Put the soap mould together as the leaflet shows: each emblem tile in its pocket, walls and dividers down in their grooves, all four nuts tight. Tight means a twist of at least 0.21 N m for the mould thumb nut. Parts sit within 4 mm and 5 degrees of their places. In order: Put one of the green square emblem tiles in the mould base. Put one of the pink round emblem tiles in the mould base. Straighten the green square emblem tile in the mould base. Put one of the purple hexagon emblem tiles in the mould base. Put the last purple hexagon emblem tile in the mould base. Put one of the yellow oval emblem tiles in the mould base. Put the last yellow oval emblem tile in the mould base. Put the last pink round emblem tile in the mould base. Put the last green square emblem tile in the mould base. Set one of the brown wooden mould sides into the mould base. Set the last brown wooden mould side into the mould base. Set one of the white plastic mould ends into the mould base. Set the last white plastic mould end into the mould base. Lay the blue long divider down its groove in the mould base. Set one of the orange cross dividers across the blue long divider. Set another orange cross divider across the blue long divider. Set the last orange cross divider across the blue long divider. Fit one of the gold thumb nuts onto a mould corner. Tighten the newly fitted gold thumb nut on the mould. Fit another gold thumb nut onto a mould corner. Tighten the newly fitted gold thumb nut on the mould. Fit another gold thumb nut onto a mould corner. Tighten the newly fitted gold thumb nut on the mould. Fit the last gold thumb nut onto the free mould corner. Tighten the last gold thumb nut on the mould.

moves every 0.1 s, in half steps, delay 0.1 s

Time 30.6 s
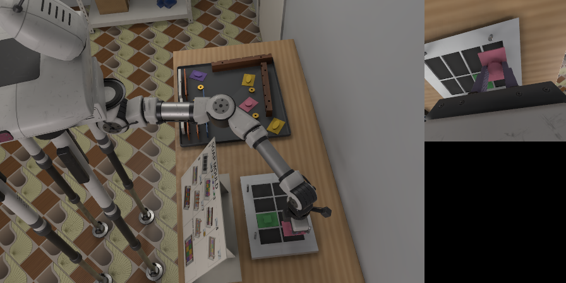C556 R548817372498600500508500400030e492740440

R500538500
R500520500
R500508500
hold
R500500500
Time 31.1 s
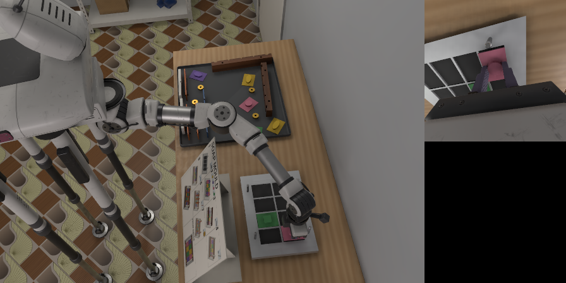C556 R548826372499600500508500400030e492745439

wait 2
R500502500
R502506500500500498500
R502510500
R500512500
R500512500
R500508500
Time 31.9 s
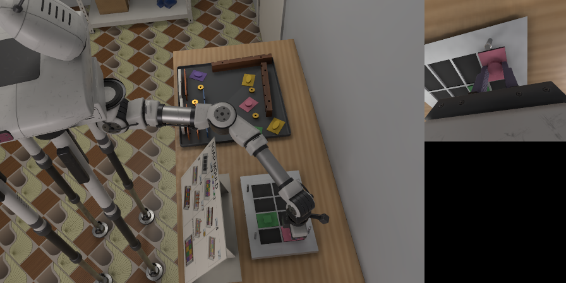C556 R548828372499600501508501400030e492746439

R500504500
hold
hold
R500502500500500500514
R500502500500500500510
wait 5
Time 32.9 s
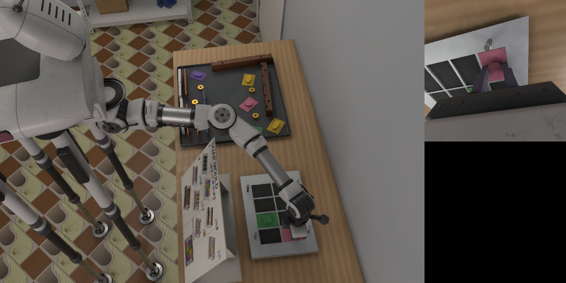C556 R548829372499600501508501400030e492746438

hold
hold
hold
R500496500
R500490500
R498478502
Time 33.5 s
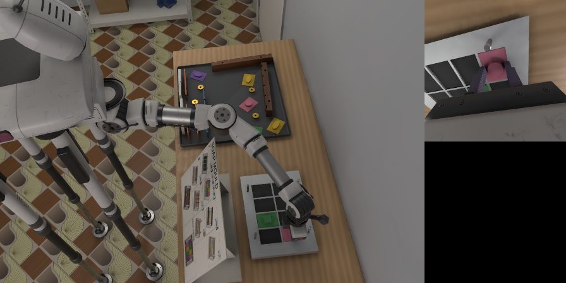C556 R548829372499600501508501400040e492746438

R493466503
R484466509
R470476519
R456488529
R445496535
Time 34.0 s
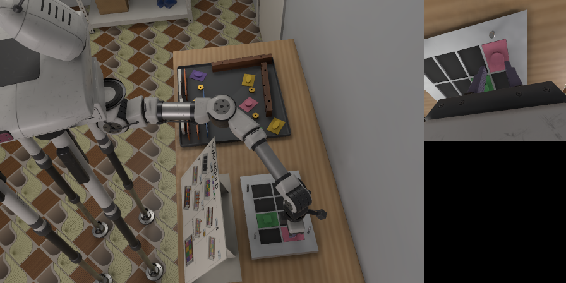C556 R545822374500600501508501400040e493741444

R441500536498500500500
R443500535
R454502531
R466504522
R478508512
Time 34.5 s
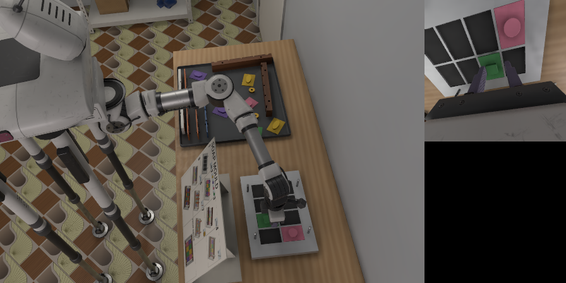C556 R531822383500600500508500400040e491735460

R489510506
R495510503
hold
hold
hold
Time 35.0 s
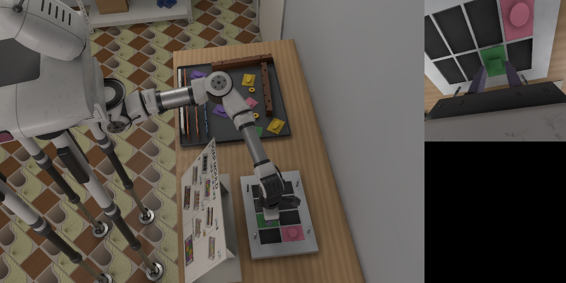C556 R527824385500600500508500400040e491735463

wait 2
R500512500
R500524500
R500524500
R500516500
R500508500
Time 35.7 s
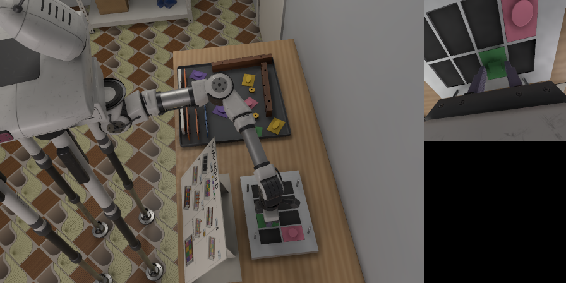C556 R527827385500600500508500400040e491737462

hold
hold
R498500500500500498479
hold
R500500500
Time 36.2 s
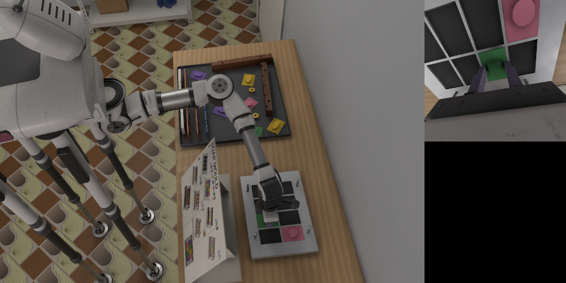C556 R527828385500600500508500400040e491738462

hold
hold
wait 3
R500496500499502504500
R500492500499502506500
R500492500
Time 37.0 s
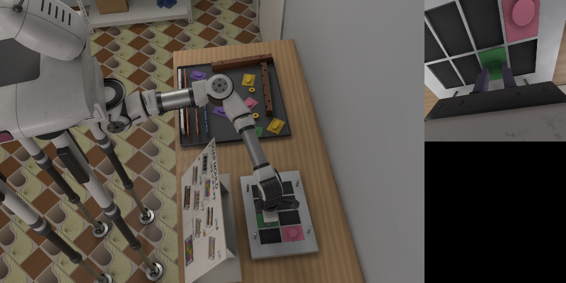C556 R527828385500600500508500400027e491738462

R500494500499500504500
hold
hold
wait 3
R498502500500498500500
R498504500
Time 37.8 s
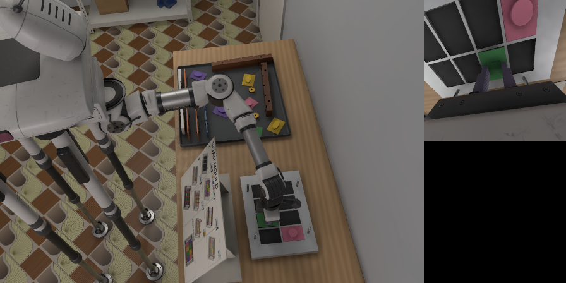C556 R527827385497600499508499400027e491738462

R498508502
R500508502
R500508500
R500508500
hold
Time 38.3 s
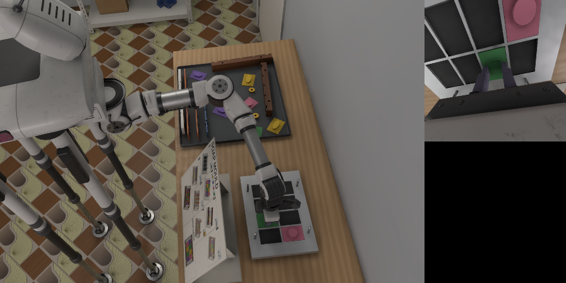C556 R527828385496600499509499400027e491739462

hold
R500500500
hold
hold
hold
R500500500500500500514
R500500500500500500510
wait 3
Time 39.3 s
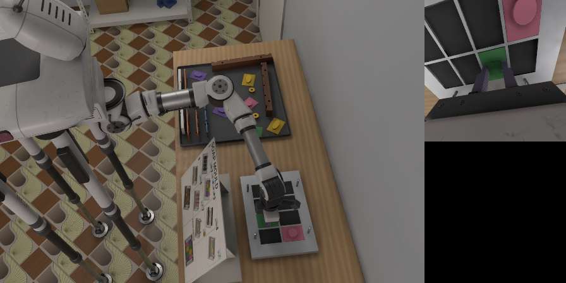C556 R527829385497600499508500400037e491739462

hold
R500498500
R500492500
R500478500
R500456500
R500440502
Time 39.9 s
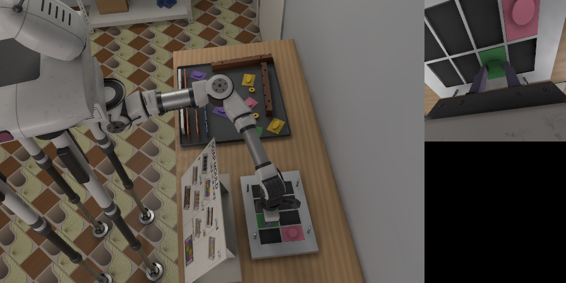C556 R527826385497600499508499400037e491738463

R499434506
R493446517500500500505
R490466537500502500500
R483486560500504500500
R478496581500506500500
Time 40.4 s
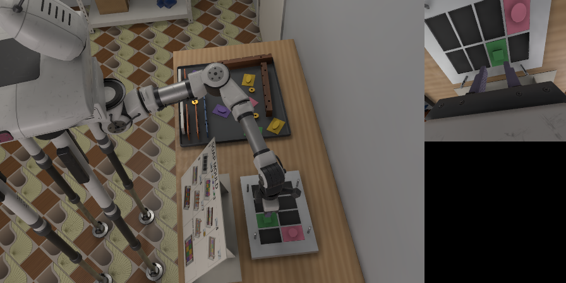C556 R526812390497600499508499400037e489729468

R473500597500508500505
R472500603500508500497
R471500607500508500500
R469500606500508500500
R469500606502508500507
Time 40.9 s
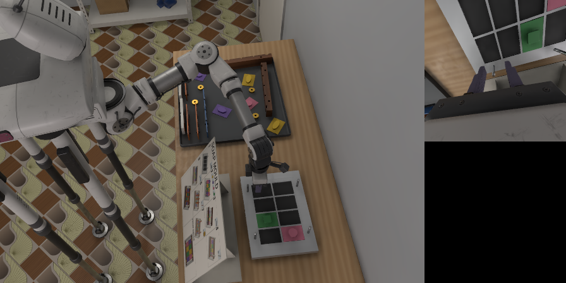C556 R519812412498600499502499400042e478725491

R469500606502508500500
R467502608500508500500
R467502608500508500500
R467500606502508500500
R465500606502508500500
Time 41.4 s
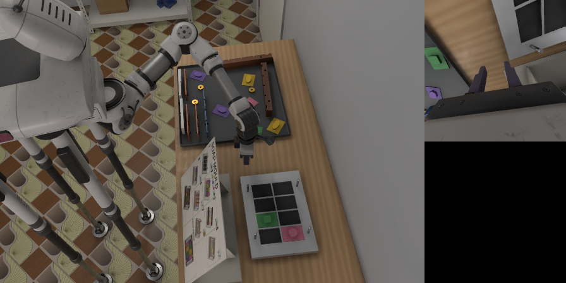C556 R510812444498600499494499400039e459721512

R463500605500508500500
R463500605500508500500
R465500606502508500500
R463500605502508500500
R461500605500506500500
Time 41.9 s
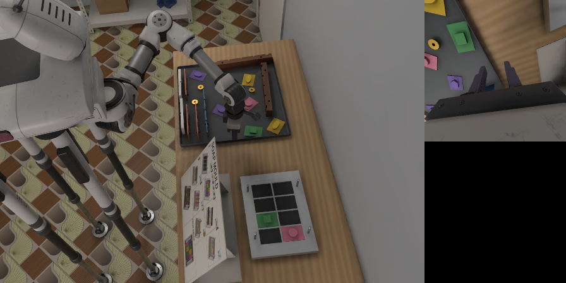C556 R501812472499600499486499401039e436719525

R461500605500506500500
R461502605502508500500
R459502605502508500500
R460500603500508500500
R460498603500508500500
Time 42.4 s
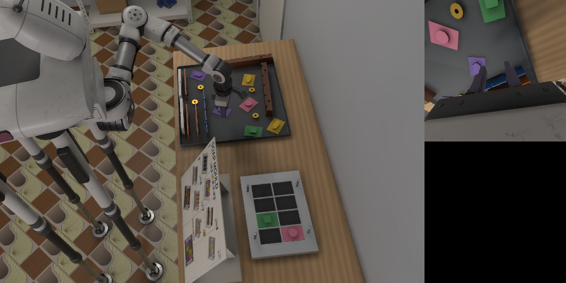C556 R491812497499600499480499402039e413718531

R457500604502508500500
R457500604502508500500
R458500602500508500500
R456500602500508500500
R456500602502508500500
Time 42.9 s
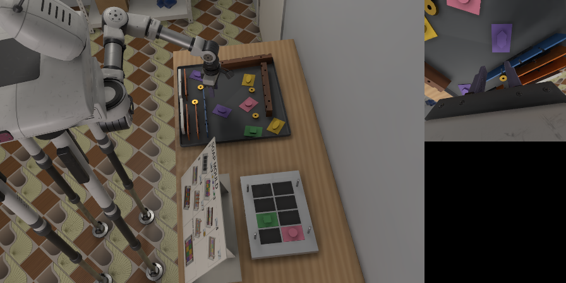C556 R480812525499600499472499404039e395719532

R456500602502508500500
R456500600500506500500
R455500598500506500500
R458502592502508500500
R464510581502506500500
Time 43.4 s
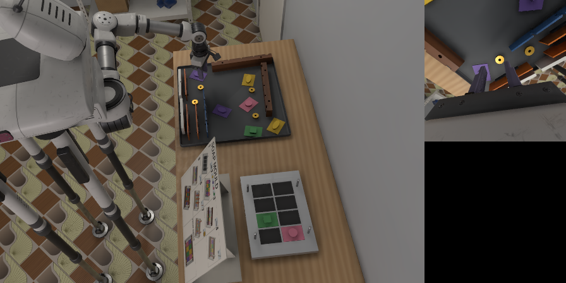C556 R467812555500600499465499406039e385723532

R470524566502504500500
R478542547502504500500
R487554530
R493558517500502500500
R499550508
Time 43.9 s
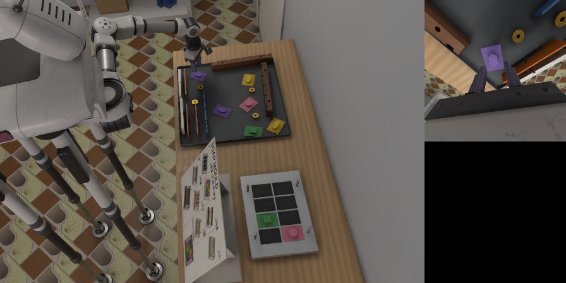C556 R460820570500600500461499408039e384730533

R500532502
R500518500
hold
hold
hold
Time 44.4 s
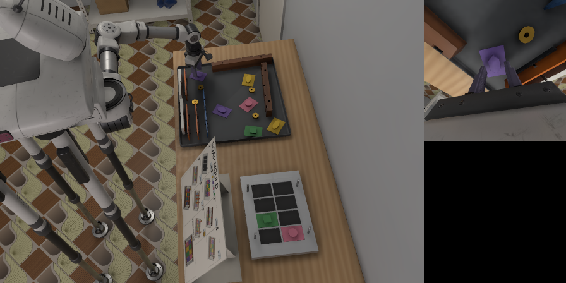C556 R460828571500600499460499408039e385735534

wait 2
R502510500500502500500
R502520500500504498500
R502520500
R500514500
R500508500
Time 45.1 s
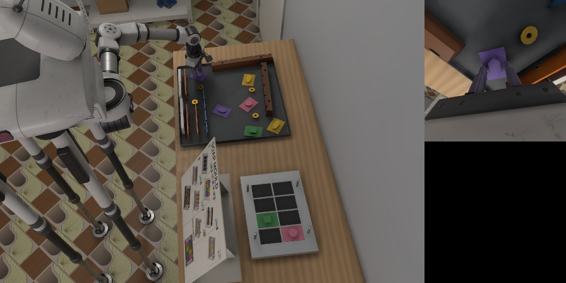C556 R460831572501600500459500409039e385737534

hold
hold
R500500500502500500479
hold
hold
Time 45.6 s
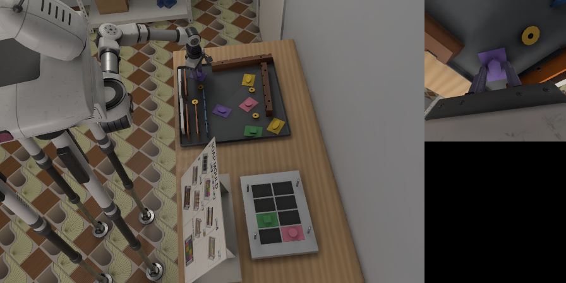C556 R460832572501600500459500409039e386737534

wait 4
R500500500500500500492
hold
hold
R500492500
R500482500
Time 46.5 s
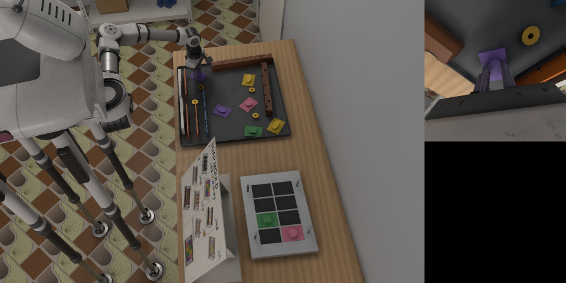C556 R460832572501600501459501409025e386737534

R500460500
R501440496
R504424489
R507422481498498502500
R517436460498496502500
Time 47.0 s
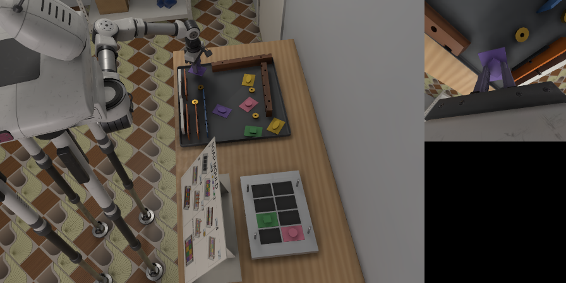C556 R461820571501600501459501409025e384730533

R526458442500496500500
R534480421500494500500
R539494407498494500500e512488500
R544498400498494500500
R544500398498492500500
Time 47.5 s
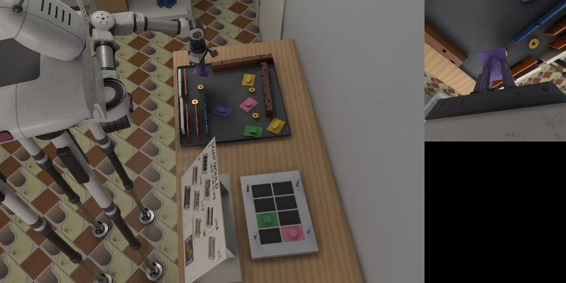C556 R468810554500600500463500407025e385721531

R542500398500492500500
R542500398500492500500
R542500398500492500500
R542502398498492500500
R542500398498494500500
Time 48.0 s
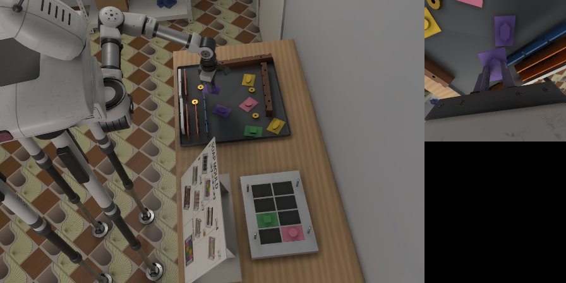C556 R479810526500600501470501405025e395718532

R540500397498494500500
R541500395500492500500
R541500395500492500500
R539500395498492500500
R537500395498492500500
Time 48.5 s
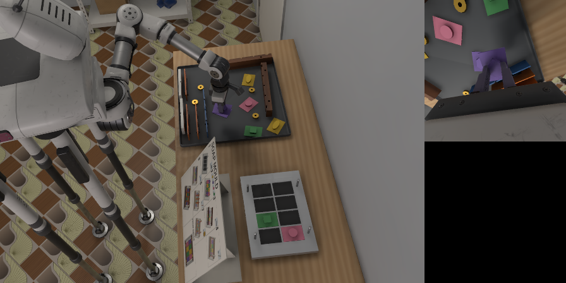C556 R490810498499600501477500403025e413716531

R537500395500494500500
R537500395500494500500
R537498395498492500500
R537498395498492500500
R535500394498492500500
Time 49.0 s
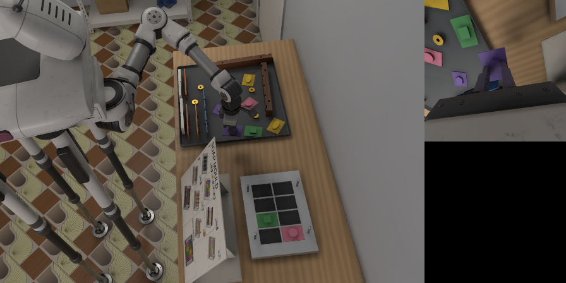C556 R500810470499600500484500401025e437716525

R535500394500492498500
R535500394500494498500
R533500394498494500500
R533500394498492500500
R531498394500492500500
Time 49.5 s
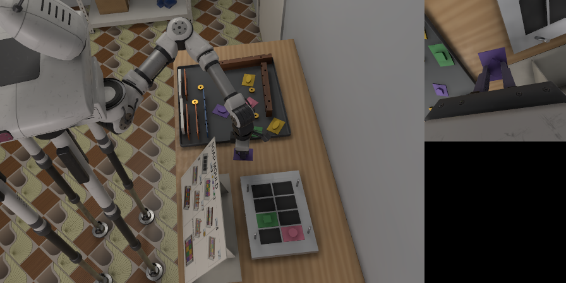C556 R509810442499600500491500400025e460718510

R531498394500492500500
R531500394498492500500
R531500394498492500500
R529498393498494500500
R529498393500494498500
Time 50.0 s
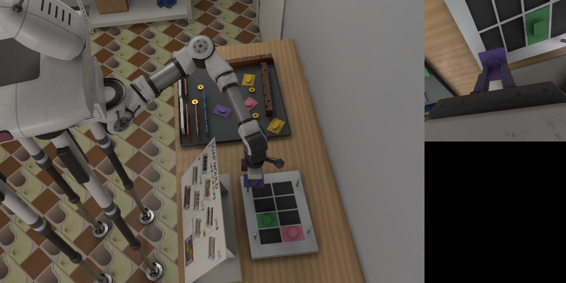C556 R517810413499600500498500400025e478722489

R529500393500492498500
R526500395500492500500
R526500399498494500500
R524500411498494500500
R519500424498494500500
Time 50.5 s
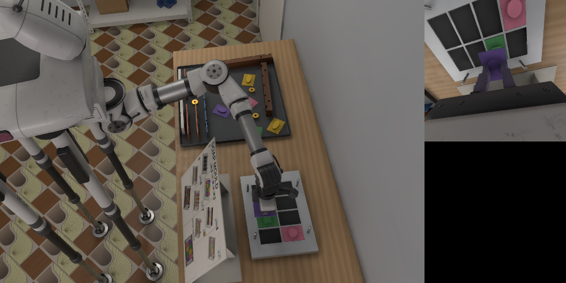C556 R525810385499600500505500400025e489727464

R516506442500496498500
R511518459500498498500
R506536477
R504552490
R501558496
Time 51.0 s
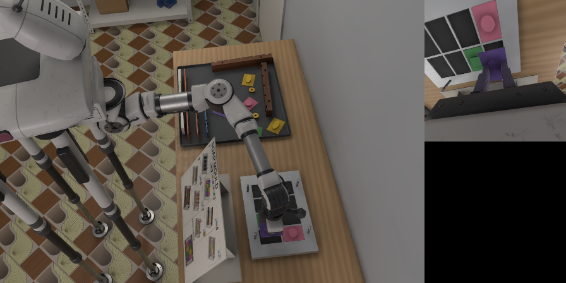C556 R528814371499600500508500400025e492731450

R500554500
R502538500500498500500
R500520500
R500508500
hold
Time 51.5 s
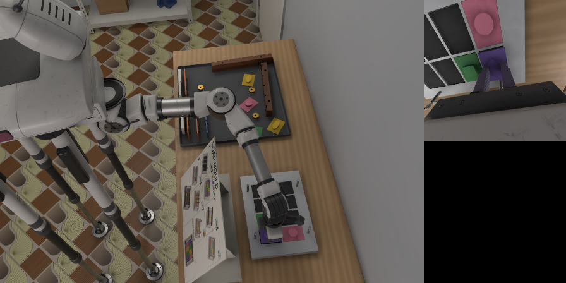C556 R529826370499600500509500400025e493738448

R500500500
hold
hold
R500504502
R500506502
R500510502
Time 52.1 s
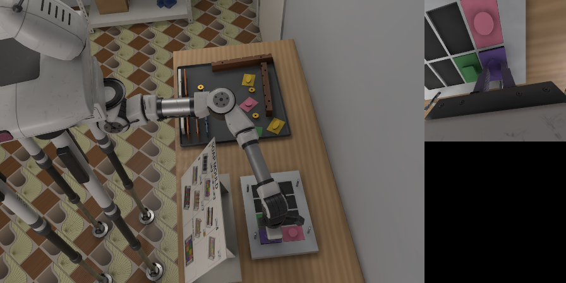C556 R528827370499600500509500400025e493738448

R500512500
R500512500
R500508500500502498500
hold
R500502500500500500500
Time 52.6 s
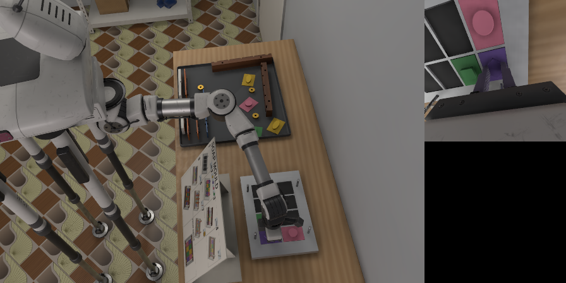C556 R528829371500600500508500400025e493740448

hold
hold
R500502500500500500514
R500502500500500500510
hold
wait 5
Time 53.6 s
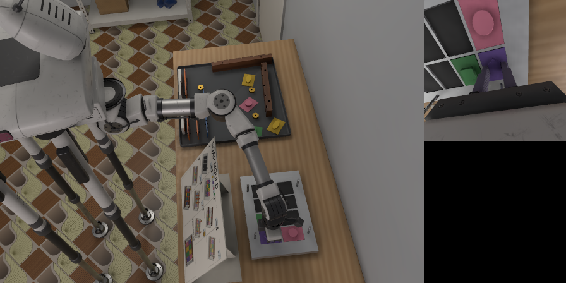C556 R528829371499600501508501400034e493740447

R500496500
R500488500
R500470500
R500448500
R500436502
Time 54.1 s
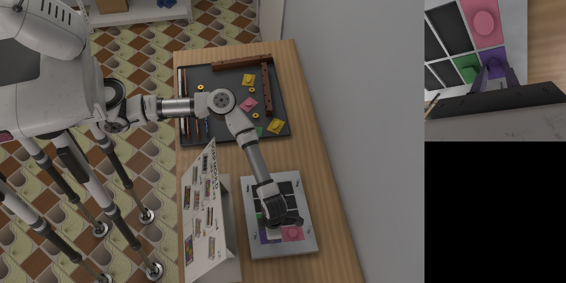C556 R528826371500600501508501400035e493738448

R499436508
R494450521500502500504
R489470541500506500500
R481486562500508502500
R477496583500508502500
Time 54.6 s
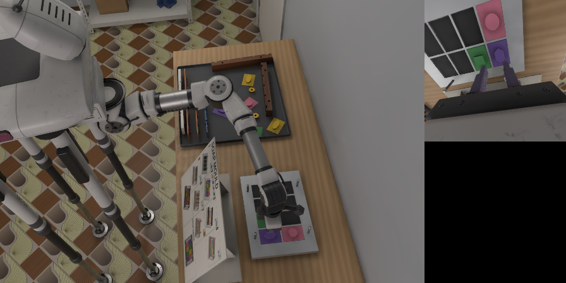C556 R527813374500600500507500400035e491729455

R473500599500510500500
R472502605500512500500
R471502607500512500500
R471502609502512500500
R471500609502512500500
